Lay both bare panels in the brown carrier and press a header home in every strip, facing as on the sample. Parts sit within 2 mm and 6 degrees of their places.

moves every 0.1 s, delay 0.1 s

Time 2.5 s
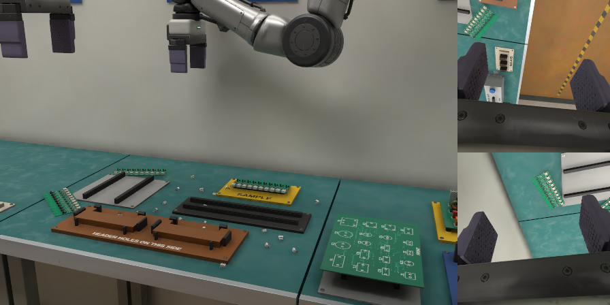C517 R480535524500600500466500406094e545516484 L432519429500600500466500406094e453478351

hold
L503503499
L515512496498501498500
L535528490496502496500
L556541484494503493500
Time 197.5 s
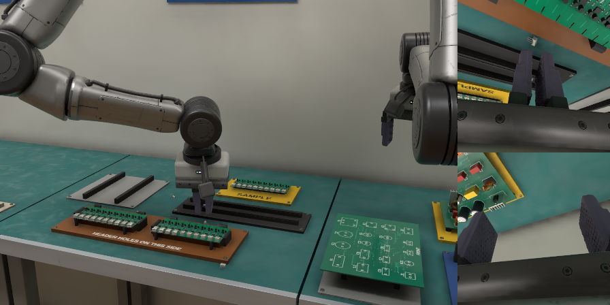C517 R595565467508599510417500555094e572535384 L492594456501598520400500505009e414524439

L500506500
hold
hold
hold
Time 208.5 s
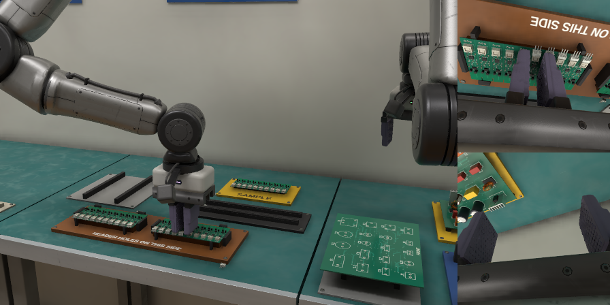C517 R595566467507599510417500555094e573535384 L485594434500600500406500534012e408519440

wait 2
L500499500
L499497500
L496498500
L493500501501499500500
L494501501
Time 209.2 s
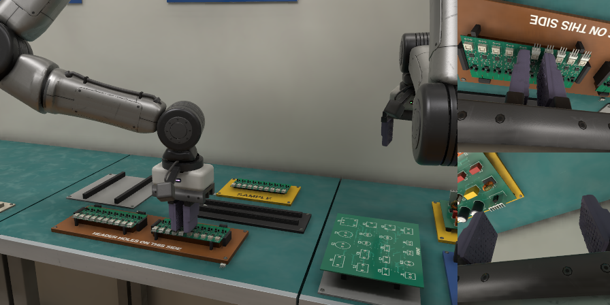C517 R595566467507599510417500555094e573535384 L484593434500600500406500534012e407519440

L497503500
L500507500
L501508500
L500508500
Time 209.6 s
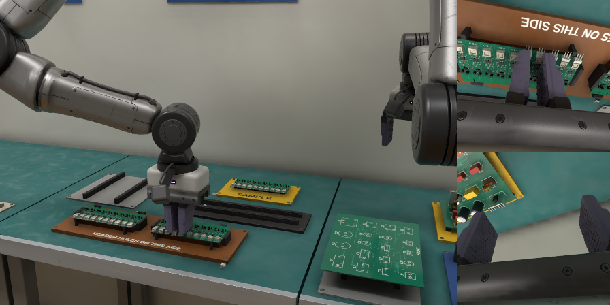C517 R595566467507599510417500555094e573535384 L482594435500600500406500534012e406518440

hold
hold
L501501499
L503494497500500500510
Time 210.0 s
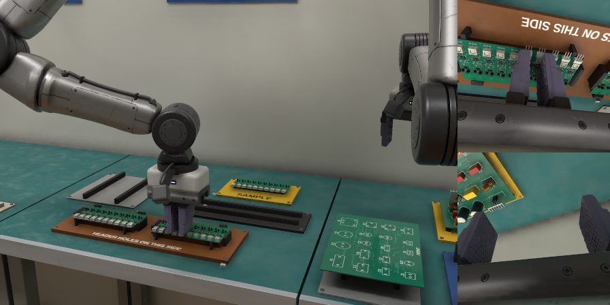C517 R595566467507599510417500555094e572535384 L482594435500600500406500534012e407518440

L508490489
L514492480
L524496467e520507477
L531499457e528509470
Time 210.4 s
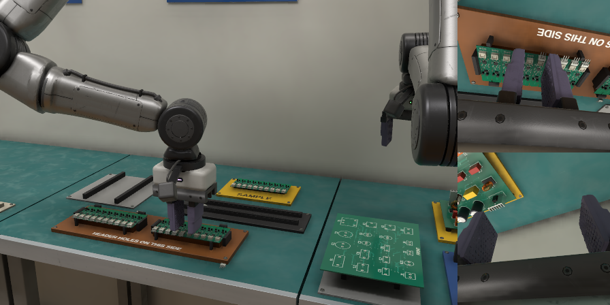C517 R595566467507599510417500555094e573535384 L487591428500600500406500534022e409518436

L531504458500499500500e530509470
L526510464
L516513478
L507513490
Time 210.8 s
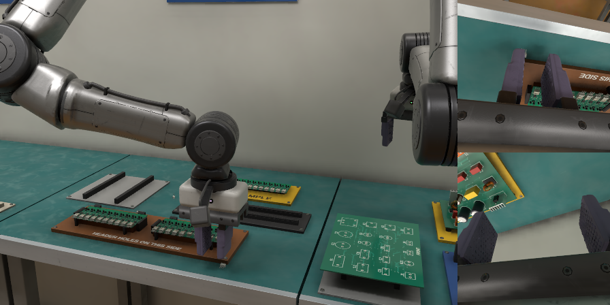C517 R595566467507599510417501555094e573535384 L498593413500600500406500533022e421522424

L501511498
L500507500
L500503500
hold
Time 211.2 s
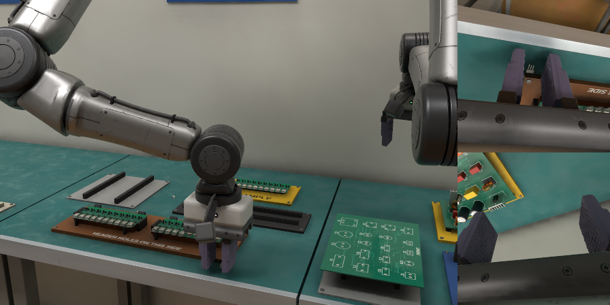C517 R595566467507599510417500555094e573535384 L500598410500600500406500533022e424523423

hold
L500503500501500500491
L500505500501501501500
L500505500
L501503500
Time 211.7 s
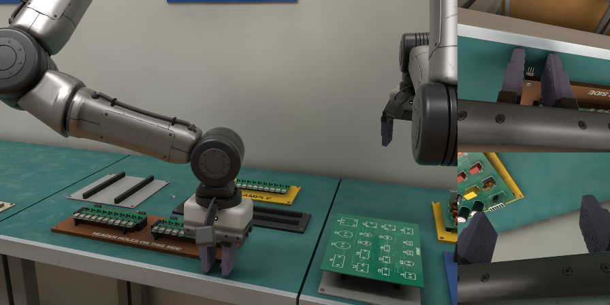C517 R595566467507599510417500555094e573535384 L500599410500600501406500533022e425524423

L500501500501500500500
L500500500
hold
hold
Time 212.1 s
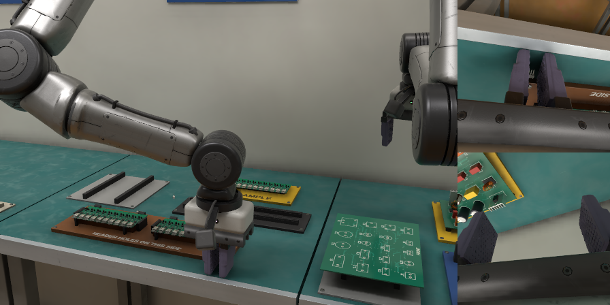C517 R595566467507599510417500555094e573535384 L500600410499600502406499534013e425524423

L501501500
L501501500500500500497
hold
hold
L500500500500500500497
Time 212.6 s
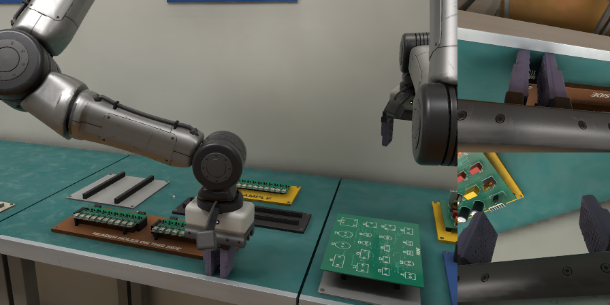C517 R595566467507599510417500555094e573535384 L500600410499600502406499534011e426524423

hold
hold
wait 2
L500498500
L501495500499500500500
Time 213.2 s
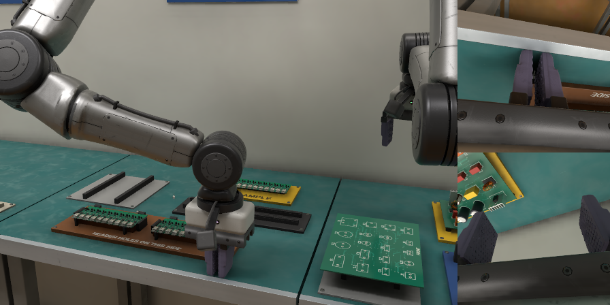C517 R595566467507599510417500555094e573535384 L500600410499600502406499534008e426524423

L502493501496500501500
L504492502493500503500
L508492504487500505500
L512491506480500507500e515513510
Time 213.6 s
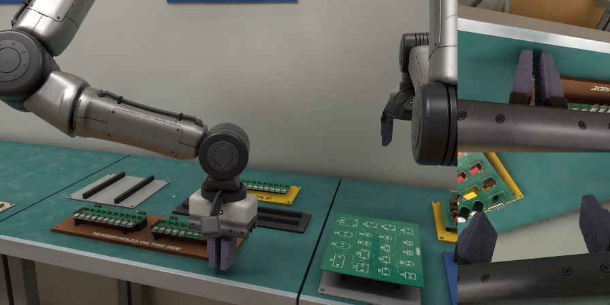C517 R595566467507599510417500555094e573535384 L502597411496600494406499534008e426524423

L516492510472500510500
L519493512466499512500
L521495511463499513500
L521496510464499512500
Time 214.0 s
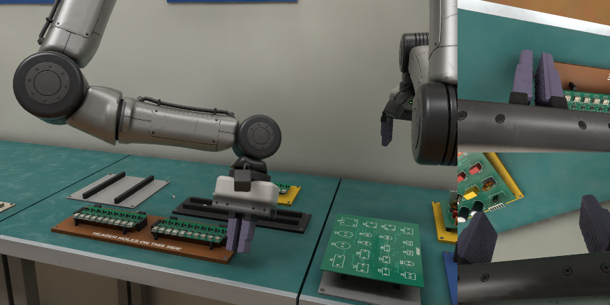C517 R595566467507599510417500555094e572535384 L507594414484590458406499534008e436532427

L518498509468499511500
L515501508473499509500e535514519
L511503505481500506500e523511521
L506505504489500504500e514507517
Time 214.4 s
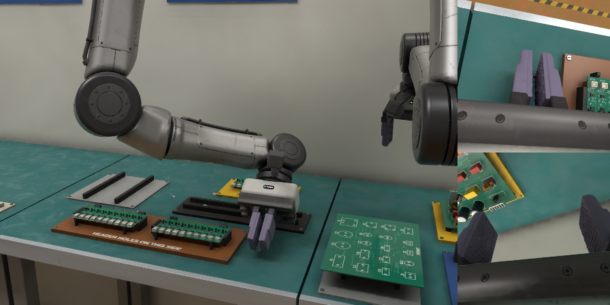C517 R595566467508599510417501555094e572535384 L516594419473554420405500533008e454539434

L502505501495500502500e506504512
L501505500e501503510
L500504500e498502509
Le498501507
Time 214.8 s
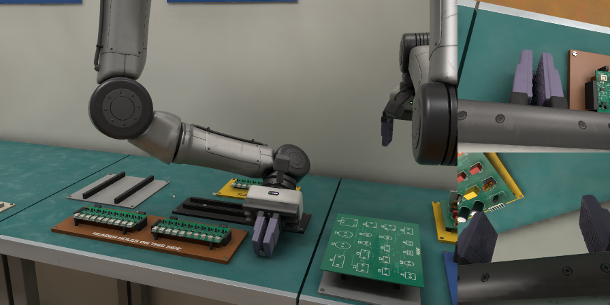C517 R595566467507599510417500555094e572535384 L517596419471547417406500533008e458541440

L500501500
L500501500500500500514
hold
hold
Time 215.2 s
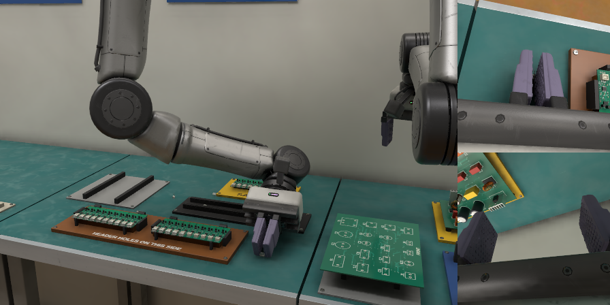C517 R595566467507599510417500555094e572535384 L517596419471547417406500533008e457542442

hold
hold
hold
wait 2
L500496500e496501503
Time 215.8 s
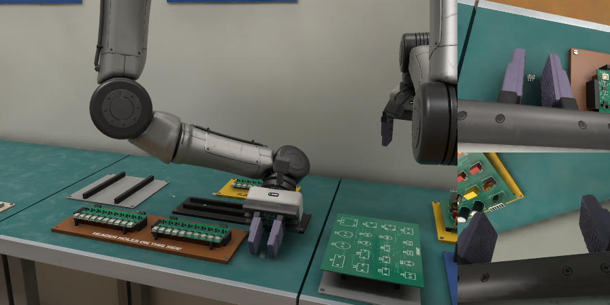C517 R595566467507599510417500555094e572535384 L517596419471547417406500533022e457542442

L500491500501500500497e493501505
L500486501506500498500e487500508
L500484501513500495500e481498509
L500487503525500491500e476496505
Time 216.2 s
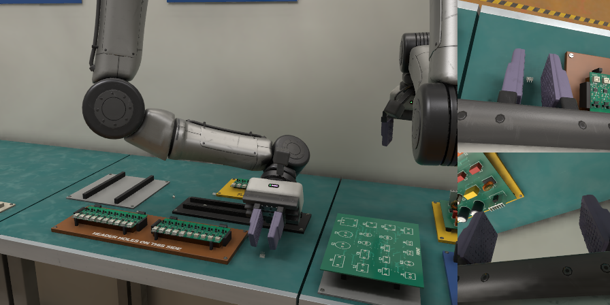C517 R595565467507599510417500555094e573535384 L517593420472551419406500533022e454542444

L501492503535500488500e475493494
L501498503540500486497e476492489
L502503504542500485500
L502506506543500485497
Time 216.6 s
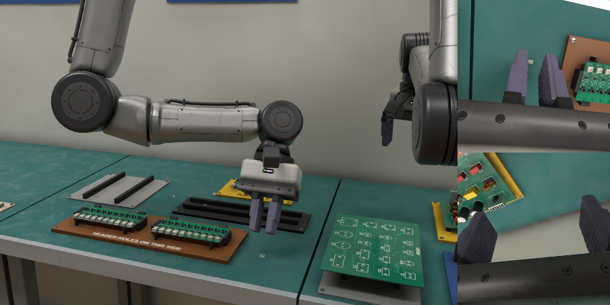C517 R595566467507599510417500555094e572535384 L518589421485590459406500533016e444539443

L502505506543500485500
L502501505543501485500e490494492
L501498505543501485500e495496493
L502499506539500486500e500498493
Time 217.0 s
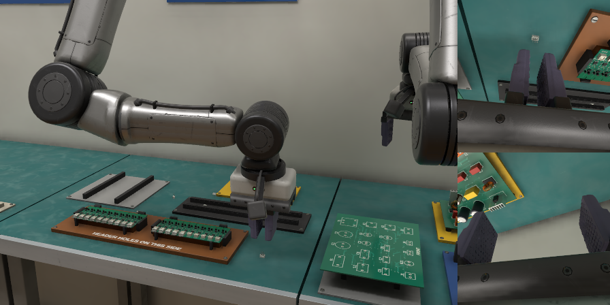C517 R595566467507599510417500555094e573535384 L518590423507597521406499533013e438536439

L502502504532500488500e505500494
L502506503522501492500
L501509503513501495500
L500509502
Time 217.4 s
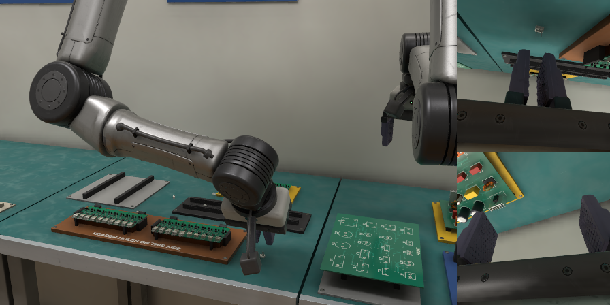C517 R595566467507599510417500555094e573535384 L519592425521578558406500534013e440536436

L500507501
L500504500
hold
hold
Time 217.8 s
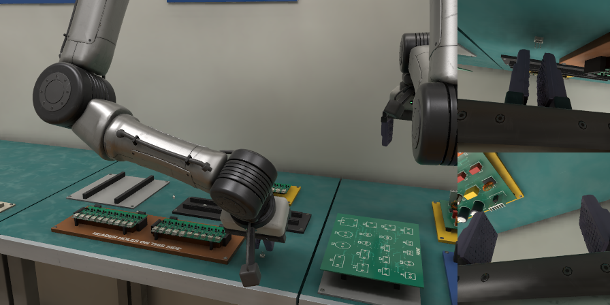C517 R595566467507599510417500555094e572535384 L519594425522577560406500534013e441537436

L499502500
L500504500
L500504500
L500503500500499500500
hold
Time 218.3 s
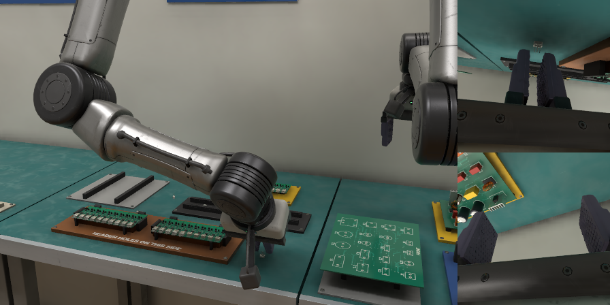C517 R595566467507599510417500555094e572535384 L519595425522577560406500534013e441537436

hold
L500500500
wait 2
L501500500
L501500500500500500497
hold
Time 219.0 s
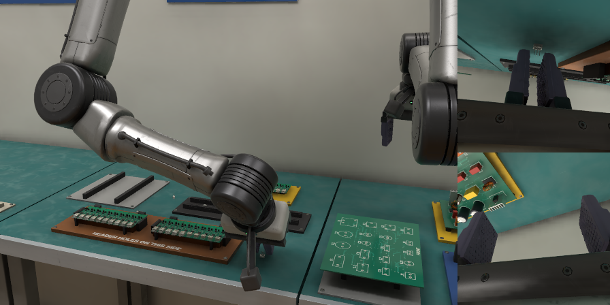C517 R595566467507599510417500555094e572535384 L519596425521577560406500533013e441537436

hold
L500500500500500500497
hold
hold
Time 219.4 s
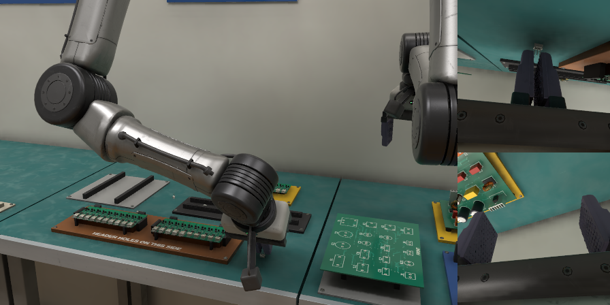C517 R595566467507599510417500555094e572535384 L519596425521577560406500533005e441537436

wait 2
L501501502489500504500
L501502503478500508500
L501503504474501510500e495501511
L501504503473501510500e499503513
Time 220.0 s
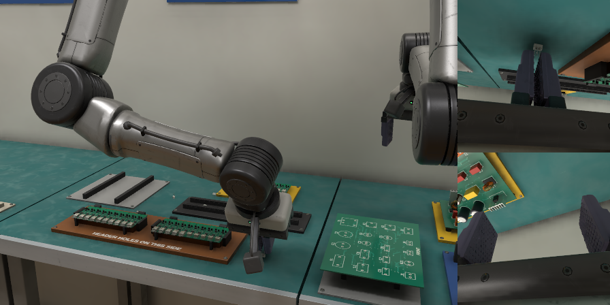C517 R595566467507599510417500555094e573535384 L519596426516587547406500533005e440537437

L501504502473500510500e501504512
L501505502475500509500
L501504502484500505500
L501503504
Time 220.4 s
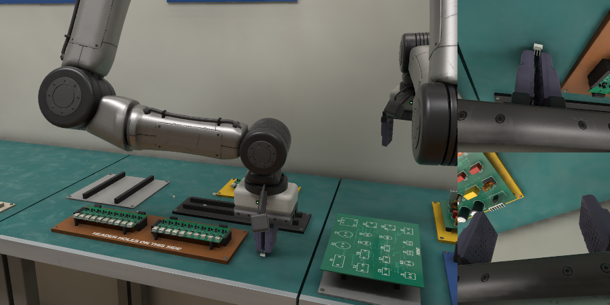C517 R595566467507599510417500555094e573535384 L520598427503600507406500534005e440538442

L501502504
L501502505501500500496
L502503505501500500497
L502503504
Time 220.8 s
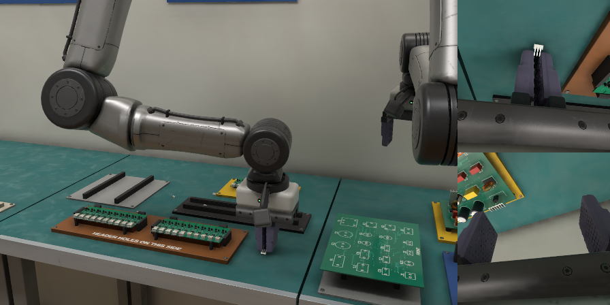C517 R595566467507599510417500555094e572535384 L520599429502600505406500534006e441539444

L501502504500500500509
L502503504
L501502503
L500500500500500500514
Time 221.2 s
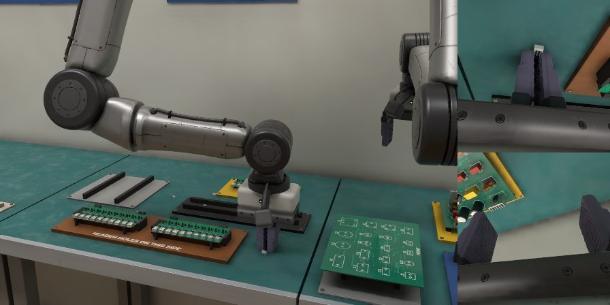C517 R595566467507599510417500555094e572535384 L521600430502600505406500534005e441539444

hold
hold
hold
hold
hold
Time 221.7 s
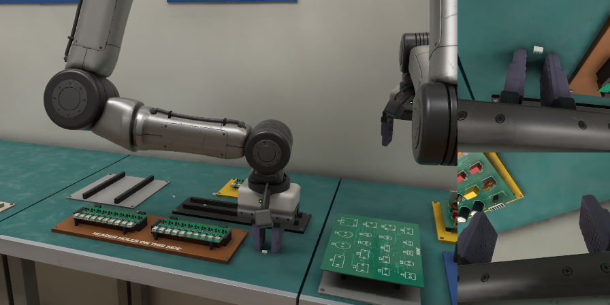C517 R595566467507599510417500555094e572535384 L521600430502600505406500534019e441539444

L500496500
L500492500500501500497
L500486499501507500500
L499481498502515499500
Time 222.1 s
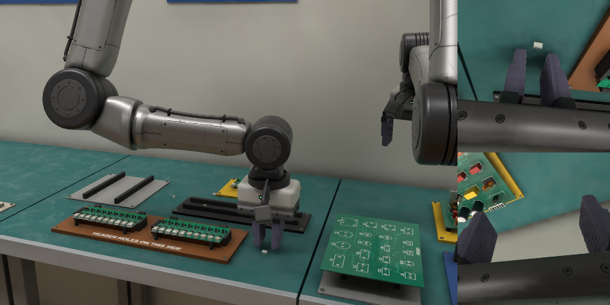C517 R595566467507599510417500555094e572535384 L521598430502600505406500534019e441539444

L499482498503527498500e498503520
L499487498504537498497e500505530
L499492498504542497500e501504534
L499496496503544496500e501503535
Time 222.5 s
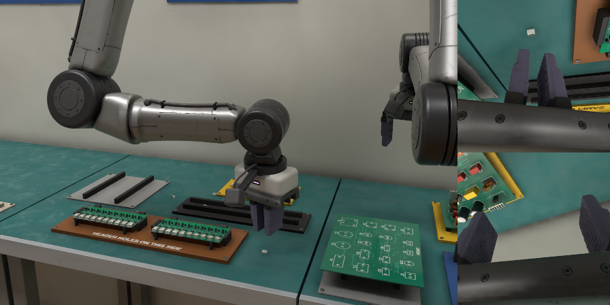C517 R595566467507599510417500555094e572535384 L521591429508599508431500572013e440540452

L498499495502545495500e503502537
L499499496501546494500e505501539
L499499497500546494500e507500540
L499500496500545495500
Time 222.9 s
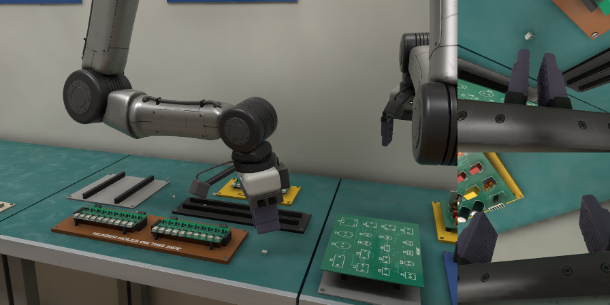C517 R595566467507599510417500555094e572535384 L520590427520598501493500600013e441541468

L499499495499545495500e516497542
L499499495497545495500e521495544
L499499497496545495500e525494544
L499499496496545496500
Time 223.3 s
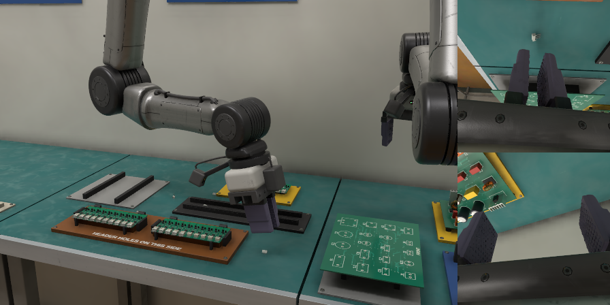C517 R595566467507599510417500555094e572535384 L519590425523596484557500582013e448540486

L499499495495545497500
L499499496494546497500e546488539
L499500497494546498500e548488532
L499502497495545500500e540491517
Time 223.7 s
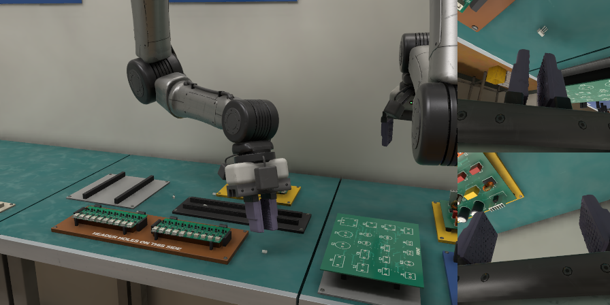C517 R595566467508599510417500555094e572535384 L518589423510593465596500527013e463536503

L499505495495540501500e529497503
L500508495495534501500e525498499
L500512498496523500500e515501496
L501513500498513500500e502504492
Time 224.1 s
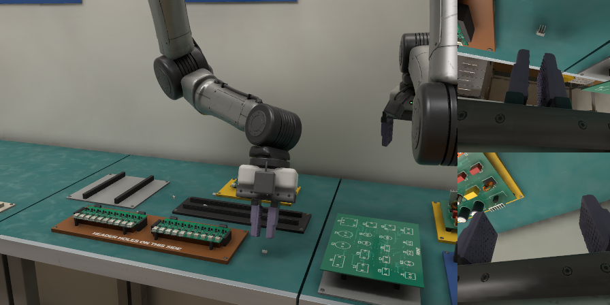C517 R595566467507599510417500555094e572535384 L518592422490591459597501477013e477534507

L499510499e497505492
L499506499e498502495
L500504501
hold
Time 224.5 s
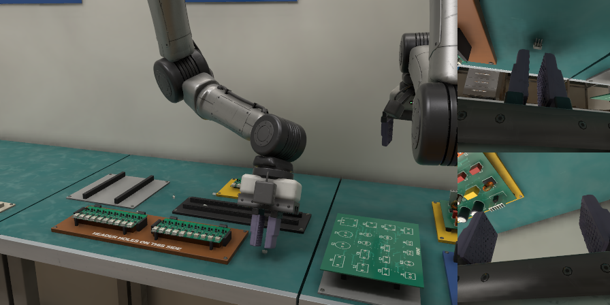C517 R595566467507599510417500555094e573535384 L518596421485590459594500465013e478535505

hold
hold
L500502499
L500504499
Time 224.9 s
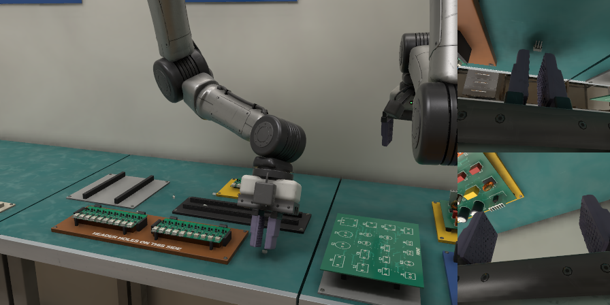C517 R595566467507599510417500555094e572535384 L518596422485590459594500466013e478535504

L500504499
L500503499
hold
hold
